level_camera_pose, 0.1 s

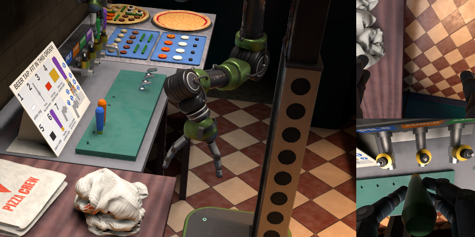R -284 754 1999, 1 100 2, 14 -2 99, 16, tips 0 -17 145, 12 17 146, -12 15 147. L 89 827 1179, -12 98 -15, 99 10 -13, 126, tips 0 75 145, 12 -74 147, -12 -74 147. Base. Camera 994, 3 50 87, 100 -6 0
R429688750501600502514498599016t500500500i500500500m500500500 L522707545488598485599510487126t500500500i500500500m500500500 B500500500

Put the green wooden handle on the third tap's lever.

R427688766501600503524497597002t500512496i500489496m500489496
